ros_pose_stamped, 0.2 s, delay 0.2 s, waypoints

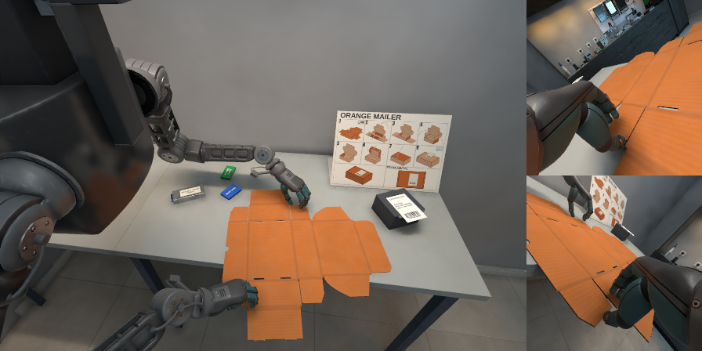R 312 -122 866, 24 13 -96, 84 47 27, 32, tips 14 23 124, 21 70 125, 4 70 125, -12 71 122. L 475 246 872, 23 -15 -96, -81 52 -28, 31, tips 14 -24 125, 21 -70 125, 4 -70 125, -12 -70 122. Base. Camera 412 -437 1607, -6 75 -66, 100 6 -2
right_pose: {position: {x: 0.3123, y: -0.1217, z: 0.8659}, orientation: {x: 0.501, y: 0.855, z: 0.117, w: 0.072}}
right_gripper: {position: 0.0320}
right_thumb: {thumb_x: 0.0145, thumb_y: 0.0232, thumb_z: 0.1241}
right_index: {index_x: 0.0210, index_y: 0.0703, index_z: 0.1252}
right_middle: {middle_x: 0.0041, middle_y: 0.0702, middle_z: 0.1248}
right_ring: {ring_x: -0.0124, ring_y: 0.0707, ring_z: 0.1217}
left_pose: {position: {x: 0.4753, y: 0.2458, z: 0.8717}, orientation: {x: -0.472, y: 0.870, z: -0.123, w: 0.065}}
left_gripper: {position: 0.0312}
left_thumb: {thumb_x: 0.0145, thumb_y: -0.0236, thumb_z: 0.1246}
left_index: {index_x: 0.0210, index_y: -0.0700, index_z: 0.1251}
left_middle: {middle_x: 0.0041, middle_y: -0.0695, middle_z: 0.1251}
left_ring: {ring_x: -0.0124, ring_y: -0.0703, ring_z: 0.1216}
base: {forward: 0.0000, left: 0.0000, turn_left: 0.000}

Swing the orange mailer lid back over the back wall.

right_pose: {position: {x: 0.2774, y: -0.1038, z: 0.8737}, orientation: {x: 0.476, y: 0.869, z: 0.119, w: 0.066}}
right_gripper: {position: 0.0316}
right_thumb: {thumb_x: 0.0147, thumb_y: 0.0238, thumb_z: 0.1242}
right_index: {index_x: 0.0209, index_y: 0.0703, index_z: 0.1251}
right_middle: {middle_x: 0.0041, middle_y: 0.0703, middle_z: 0.1249}
right_ring: {ring_x: -0.0125, ring_y: 0.0714, ring_z: 0.1217}
left_pose: {position: {x: 0.4871, y: 0.2521, z: 0.8762}, orientation: {x: -0.475, y: 0.869, z: -0.122, w: 0.069}}
left_gripper: {position: 0.0344}
left_thumb: {thumb_x: 0.0117, thumb_y: -0.0207, thumb_z: 0.1251}
left_index: {index_x: 0.0209, index_y: -0.0704, index_z: 0.1251}
left_middle: {middle_x: 0.0041, middle_y: -0.0690, middle_z: 0.1249}
left_ring: {ring_x: -0.0125, ring_y: -0.0706, ring_z: 0.1217}
base: {forward: -0.0006, left: 0.0000, turn_left: 0.000}
